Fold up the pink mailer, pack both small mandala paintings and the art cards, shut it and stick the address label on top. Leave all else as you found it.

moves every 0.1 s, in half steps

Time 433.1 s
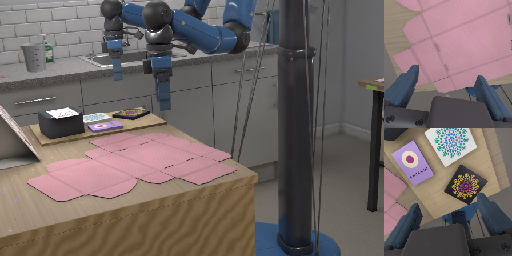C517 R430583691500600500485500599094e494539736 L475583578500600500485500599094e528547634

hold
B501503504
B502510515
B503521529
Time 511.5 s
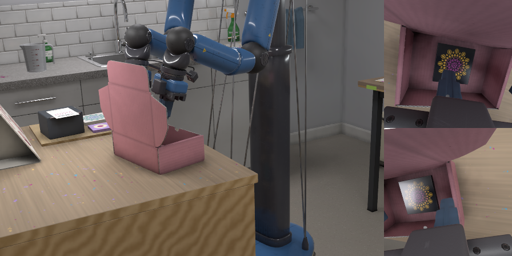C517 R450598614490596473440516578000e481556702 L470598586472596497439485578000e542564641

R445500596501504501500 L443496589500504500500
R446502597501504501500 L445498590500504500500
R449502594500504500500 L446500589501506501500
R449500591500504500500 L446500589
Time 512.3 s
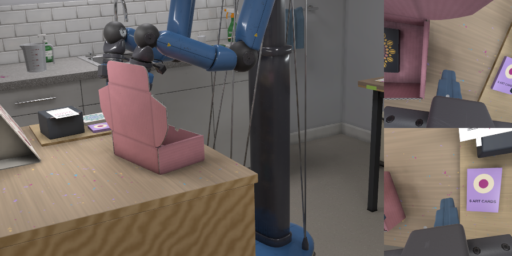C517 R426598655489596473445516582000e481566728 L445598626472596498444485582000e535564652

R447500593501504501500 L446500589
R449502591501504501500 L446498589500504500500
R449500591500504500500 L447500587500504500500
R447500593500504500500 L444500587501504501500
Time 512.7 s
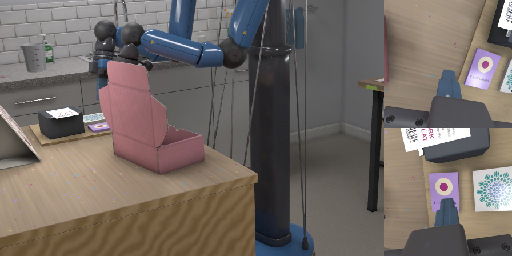C517 R414598676488596473447517583000e482567736 L433599645472596499447485583000e528562656

R447500593501504501500 L444500587501506501500
R449500591503504500500 L446498589
R449500591503504500500 L446498589500504500500
R446504592501506501500 L444502587500504500500
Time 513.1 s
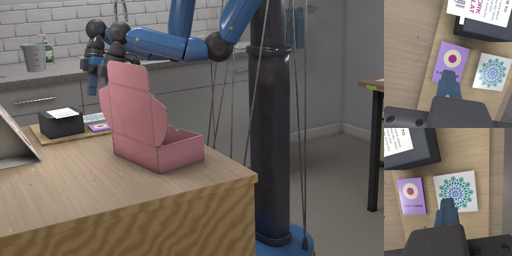C517 R403598696487596474450516585000e481568740 L421599665472596500450485585000e517557662

R447508590 L446508586501504501500
R459530574500504500500 L458532570501504501500
R475568545 L475566539
R488570519 L491568516
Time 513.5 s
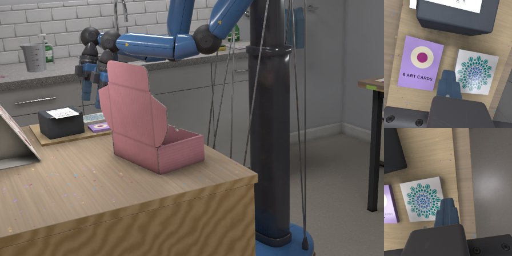C517 R395609710487596474452517586000e479567743 L413609678472596501451485586000e509551668

R499534504 L500534503
hold
hold
R501500499
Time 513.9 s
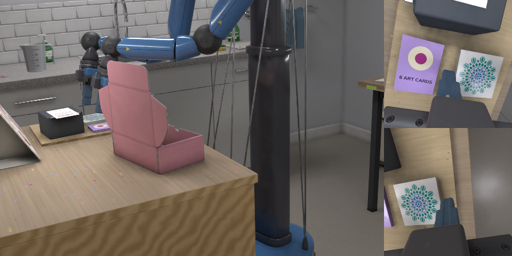C517 R395611710486596475452516586000e479568743 L413611678471596501451484586000e509551668

R503512497 L499512504
R508530491 L496530510
R508542488 L496540510
R504540493 L499540504
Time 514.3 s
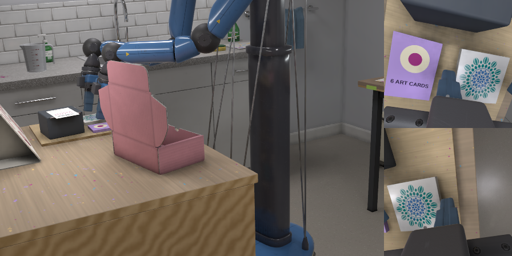C517 R396618708486596475452516586000e481568743 L412618680472596501451485586000e508550669

R505528494 L497528506
R508512488 L493510513
R508502488 L493500513
hold
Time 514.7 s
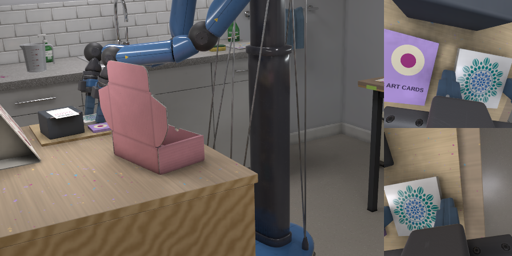C517 R397620707486596475452515586000e482568743 L411620681472596501451485586000e506549670

R504494496 L499494504
R504482496 L499482504
R503462497500500500500 L497460503
R503438497 L499436504
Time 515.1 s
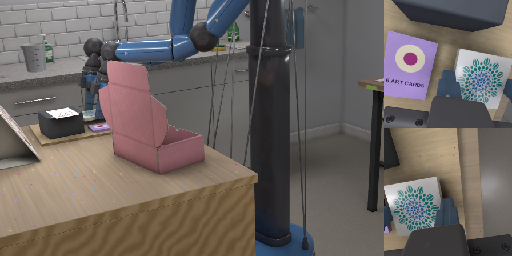C517 R397614707485596476452514586000e482568743 L411614681472596500451485586000e506549670

R504442496 L499440504
R504470496 L499468504503502500500
R501492496
hold
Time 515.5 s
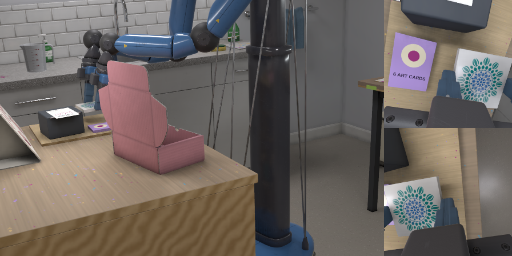C517 R397609707485596476452514586000e481568743 L411609681472596501452485586000e507550670

hold
hold
hold
R509462484 L505462494
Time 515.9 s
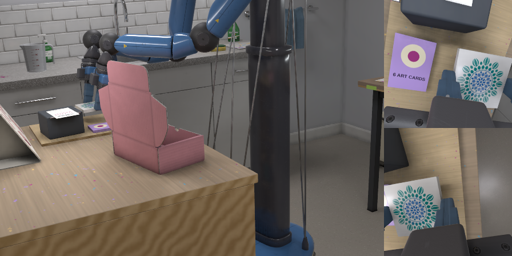C517 R397608707486596476452514586000e481568743 L412608681472596501452485586000e507550670

R518432468499498499500 L515432478501498501500
R534446442499496499500 L530446452
R547480419499496499500 L546478429501496501500
R554496408499496499500 L553494418
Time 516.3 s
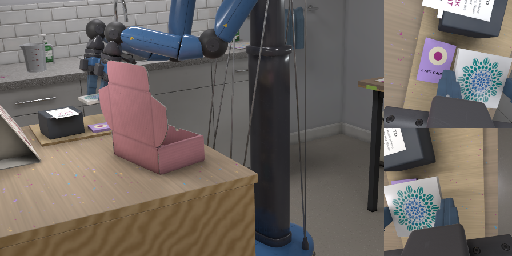C517 R404599694486596476450514586000e481568740 L419599668472596500450485585000e513555665

R555496407497496497500 L553498416501496501500
R555498407497494497500 L552498417
R553498407 L553498418501496499500
R553498407497496500500 L553498418500496500500
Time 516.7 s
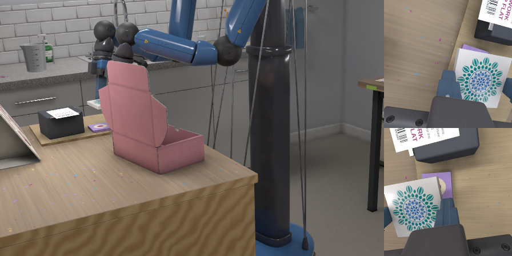C517 R416599674487596476448514584000e482567737 L431599649472596499447485584000e524560659

R554498408497494500500 L552500417501496501500
R555498407497494497500 L553500416501496501500
R557498405497496497500 L554498417501496501500
R555498407496496499500 L553498418500496500500
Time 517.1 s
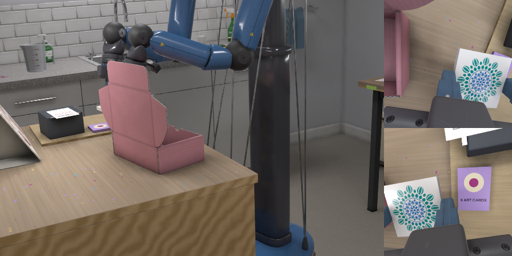C517 R427599655488596475445514583000e482566730 L443599630472596499445485582000e533564654

R555498407496494499500 L553498418500496500500
R555498407499494499500 L552498417501496501500
R554496406499496499500 L552500417501496501500
R554496406497496497500 L553498416500496500500
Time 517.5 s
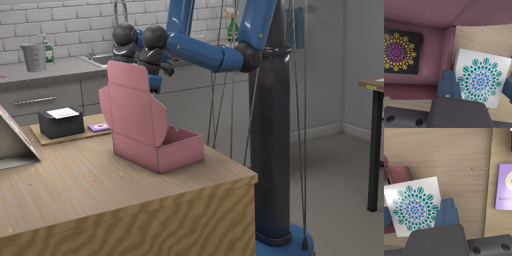C517 R438599635488596475443514581000e481564720 L455599612472596498443485580000e538565650

R555498407496494499500 L553498416500496500500
R555498407 L554500417501496501500
R555496407499496499500 L553500418501496501500
R555496407499494499500 L553498418500496500500
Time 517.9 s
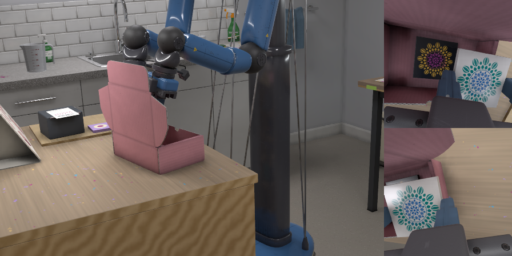C517 R449599616489596475440514579000e481558707 L467599593472596497440485579000e541565645

R554500408 L552502420500496500500
R545524424497496497500 L540526433
R532550445 L526554454
R516570468 L510572477
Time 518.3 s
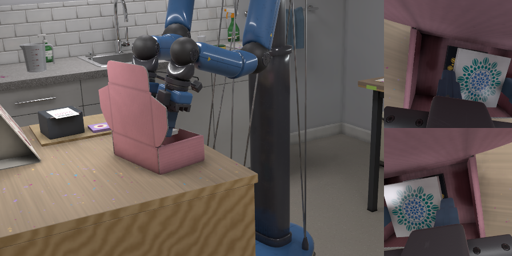C517 R457608602490596475439514578000e483551695 L475607579472596497439485578000e543564640

R504574487496498499500 L500578494
R501556496 L496560504
R501530499 L499534504501498501500
R497510503 L506514497
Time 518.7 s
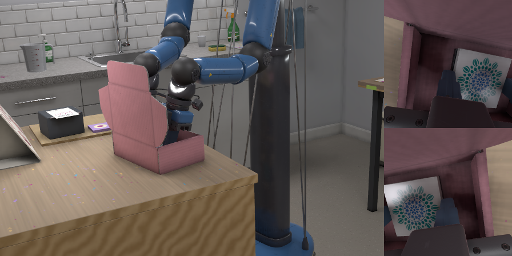C517 R457619602490596474438515577000e482550694 L475618578472596497439484577000e544564641

R493500510 L511502488
R493498510 L509498490500500500500
hold
hold
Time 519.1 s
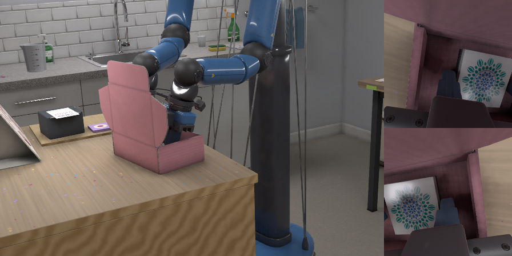C517 R456618603491596473438516577000e482552695 L476618577472596497439484577000e544564640

hold
R500456500 L500462500
R497416503500500500540 L501422501500500500540
R492406515501502501540 L503408508497500500540
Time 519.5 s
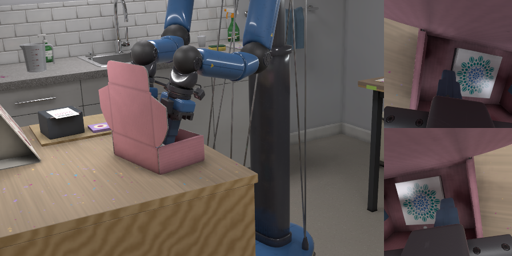C517 R455607604490596473438516577000e482552696 L476607577472596497438485577000e544564640

R482420532503504500540 L507416520494502497540
R467452557504506501540 L513438545488506495537
R454484580506508503540 L519464569483508492500
R447498590507510501540 L522476583480508490500
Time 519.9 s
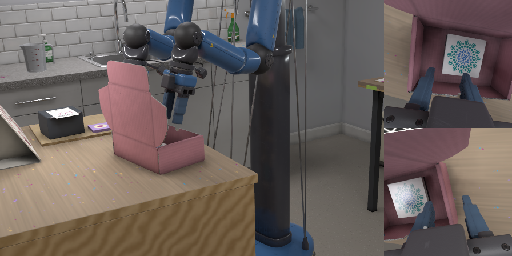C517 R447598617488596477442512581055e481556703 L479596588475596487441496581044e547566646

R447500590507510501540 L524478584480508490500
R449500589507508504532 L525480582478508491500
R450500590507508504500 L525480580478508491500
R449500589507510501500 L525480580480510490500
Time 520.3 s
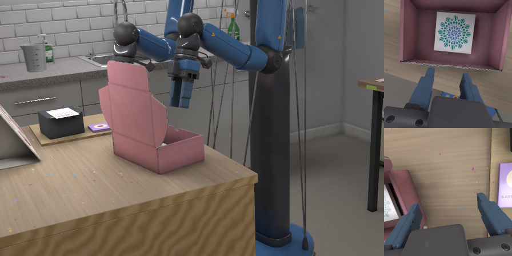C517 R436598637485597482448508585094e480562715 L485591606481594473447514584044e557569659

R449500589507510501500 L523482575481508491500
R449500589507510504500 L513490548488504495500
R449500589507510504500
R449506586507508501500
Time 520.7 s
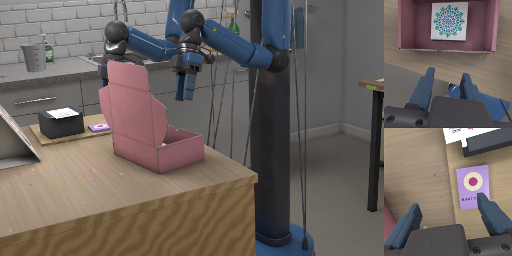C517 R424598657482598488454503589094e480565724 L487589615483593466450522584044e563569663

R452518579507508501500
R467550554506506503500
R486574528503504503500
R496552510
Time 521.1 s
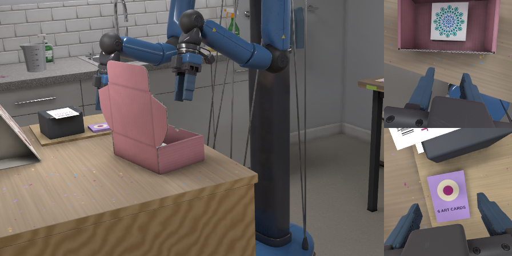C517 R418610667481598492457500590094e481566730 L487589614484593467450521584044e563569662

R500516503
hold
hold
R501522499
R500544500
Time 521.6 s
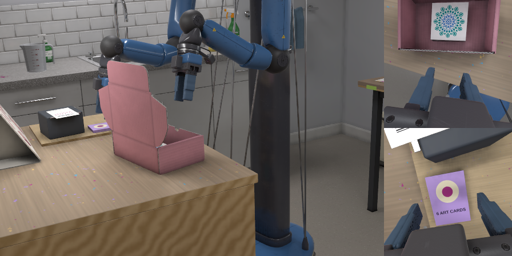C517 R418612667481598491457500590094e482567731 L487589614484593467450521584044e563569662

R501546501
R501538501
R500522500
hold
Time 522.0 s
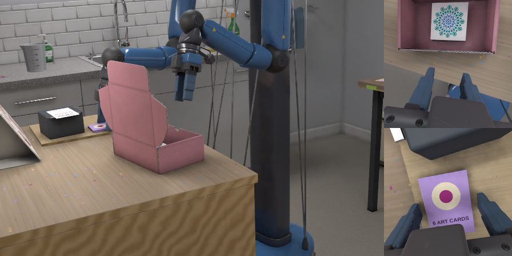C517 R418621667481598492457500590094e482567732 L487589614484593467450521584044e563569662

hold
R501498501500500500470
hold
hold
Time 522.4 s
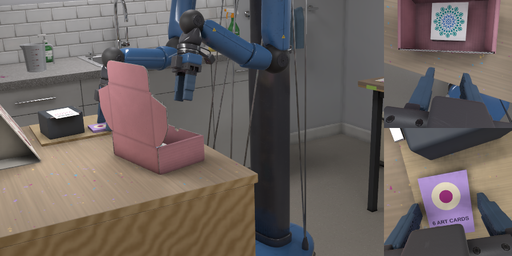C517 R418621667481598491457500590088e483567732 L487589614484593467450521584044e563569662

hold
hold
hold
R500498500
R500484500
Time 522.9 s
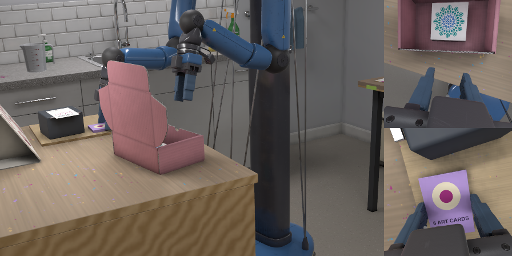C517 R418621667481598491457500590072e483567732 L487589614484593467450521584044e563569662

R500466500
R500442500
R501422499
R501414499
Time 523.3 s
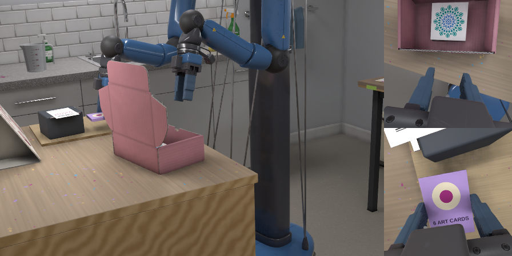C517 R419609667481598491457500590072e482567731 L487589614484593467450521584044e563569662

R500418500
R500448500
hold
hold
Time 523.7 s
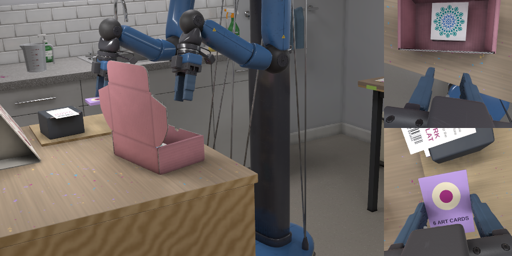C517 R419597667481598491457500590072e480566729 L487589614484593467450521584044e563569662

hold
R500498500 L500498500
R500488500e500490500 L500488500e500490500
R500472500e500472500 L500472500e500472500
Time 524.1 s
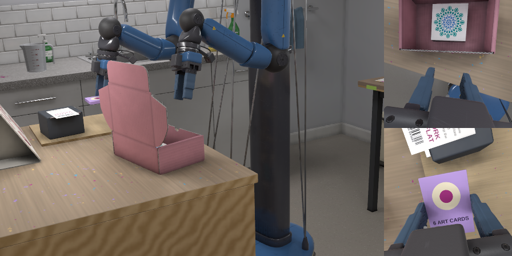C517 R418595667481598491457500590072e480565729 L487587614483593467450521584044e563568662

R500458500e499460499 L501458501e500460500
R500454500e499458499 L501454501e500458500
R500458500e500460500 L500458500e500460500
R500468500e501462501 L500468500e504462501
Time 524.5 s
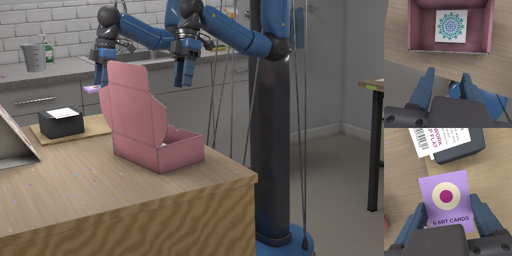C517 R418586667481598491457500590072e479556728 L487577614483593466450521584044e563559662

R500484500e501478501 L500484500e504478501
hold
hold
hold
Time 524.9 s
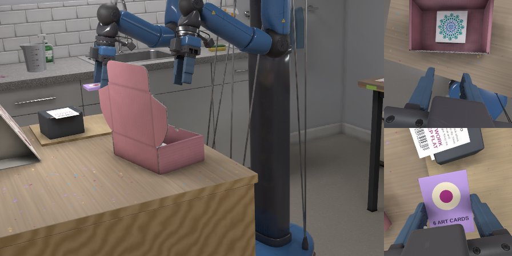C517 R418585667481598491457500590072e480553729 L487576614484593467450521584044e563557662

hold
hold
B500502498
B499508495
B498516490
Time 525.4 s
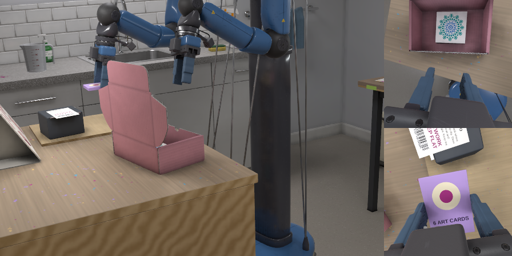C517 R419585667481598491458500591072e481553728 L487576614483593466451522584044e563557661

R504498498500500500500 B498522486
B498528483
R504498496 B498534479
B497540475
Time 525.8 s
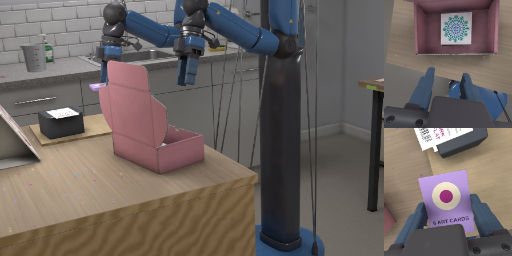C517 R425585665481598492463500593072e490553722 L490576608482593467455521587044e569557651

B497544472
B497548470
B497550469
B496553467
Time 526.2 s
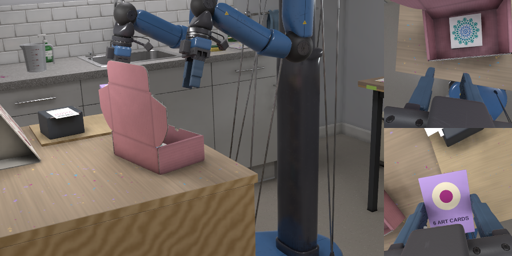C517 R434585660480598494471500596072e504553712 L494576598479593469463521590044e576557634

B496555465
L501500499 B496556465
B497556465
B497555465
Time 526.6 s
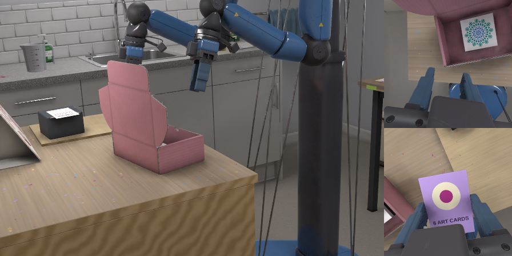C517 R445585653479598496482500598072e520553697 L498576585475593472473521594044e583557612

B497553467
B496550469
B496547470
B497543472
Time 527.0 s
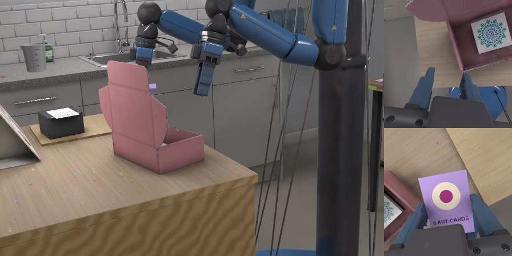C517 R454585646479598499492500600072e533553683 L500576573473593475483521596044e587557592

B498539475
B497534479
B497528483
B498522486
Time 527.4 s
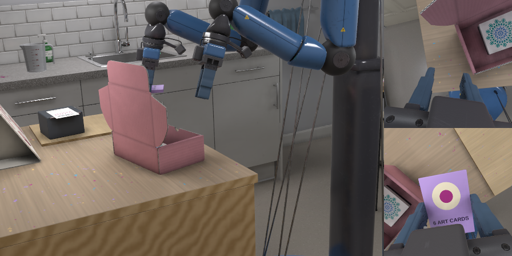C517 R459585641479598500499500600072e541553672 L500577564471593477489521597044e589557577

B499516490
B499509495
hold
hold
